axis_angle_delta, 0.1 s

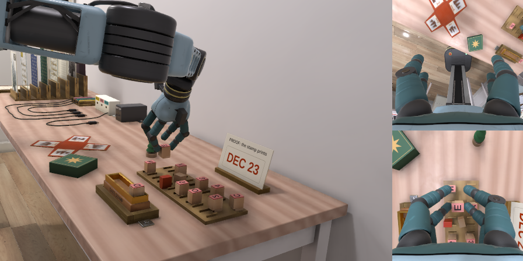R 524 -287 95, 19 39 -90, 91 -41 1, 19, tips 19 -18 131, 19 18 131, -19 19 132, -19 -19 131. L 451 10 328, 0 0 -100, 0 -100 0, 112, tips 19 66 131, 19 -66 131, -19 -66 131, -19 66 131. Camera -208 -823 348, 83 50 -24, 53 -85 6

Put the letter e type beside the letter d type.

right position: -7.1 -2.1 0.8; rotation: 0.50 0.85 0.18 0.6; gripper: 2.0; thumb: 0.0 -0.1 0.0; index: 0.0 0.0 0.0; middle: 0.0 -0.2 -0.1; ring: 0.0 0.2 -0.1
left position: 0.0 0.0 0.0; rotation: -0.26 -0.96 0.03 0.1
